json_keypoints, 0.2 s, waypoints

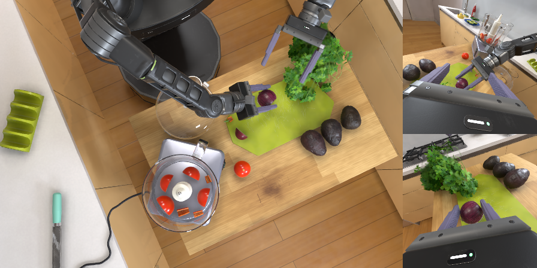R 569 187 68, 12 81 -58, 99 -15 0, 59. L 532 221 215, 56 -67 -48, -75 -66 6, 110. Camera 706 -123 1179, -11 5 -99, 42 91 0
{"right": {"points": [554.5, 90.4, 137.2, 530.1, 193.1, 67.9, 607.7, 181.5, 67.8]}, "left": {"points": [465.5, 301.5, 273.1, 484.0, 177.4, 219.3, 580.9, 263.6, 211.0]}}

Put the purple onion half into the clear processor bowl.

{"right": {"points": [554.4, 83.1, 167.4, 543.9, 186.2, 97.8, 610.6, 170.9, 98.7]}, "left": {"points": [465.5, 301.3, 273.3, 484.1, 177.3, 219.4, 581.0, 263.5, 211.3]}}
